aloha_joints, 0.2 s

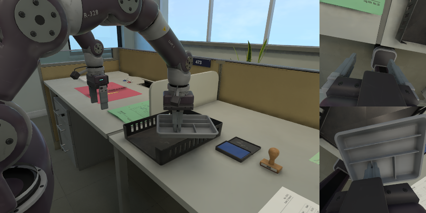R joints -12 33 30 65 4 49 -42, 539 -75 873, 5 6 -100, 78 -62 0, 4. L joints 12 16 19 108 0 36 -12, 407 262 896, 0 0 -100, 0 -100 0, 94. Torso joints 636. Camera 101 -525 1178, 59 73 -35, 78 -63 0
[0.210, 0.287, 0.339, 1.889, 0.006, 0.626, -0.216, 1.00, -0.211, 0.569, 0.519, 1.143, 0.066, 0.851, -0.728, 0.04, 0.636]

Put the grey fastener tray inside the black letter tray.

[0.211, 0.287, 0.339, 1.889, 0.007, 0.626, -0.217, 1.00, -0.256, 0.606, 0.498, 1.104, 0.073, 0.883, -0.850, 0.00, 0.636]
